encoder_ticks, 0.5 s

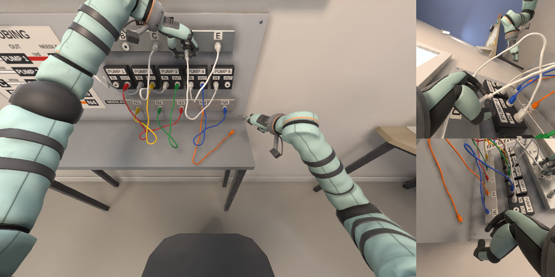R joints 33 37 -15 125 57 -91 13, 524 -184 983, 52 -21 -83, 61 77 19, 11, tips 15 23 90, 14 56 92, 5 37 62. L joints 92 37 -35 60 126 -95 -25, 625 64 1192, 30 -17 -94, -1 98 -18, 4, tips 14 -27 90, 15 -49 92, 6 -38 53. Torso joints 247. Base. Head 0 43. Camera 140 -1 1368, 64 0 -77, 0 -100 0
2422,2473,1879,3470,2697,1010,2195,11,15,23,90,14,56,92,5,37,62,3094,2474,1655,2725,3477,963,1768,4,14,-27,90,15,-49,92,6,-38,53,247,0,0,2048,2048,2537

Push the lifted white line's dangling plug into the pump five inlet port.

2422,2472,1877,3468,2695,1011,2193,12,15,23,90,14,57,92,5,37,62,3096,2469,1656,2712,3475,963,1759,0,15,-32,87,16,-43,89,6,-38,52,247,0,0,2048,2048,2536
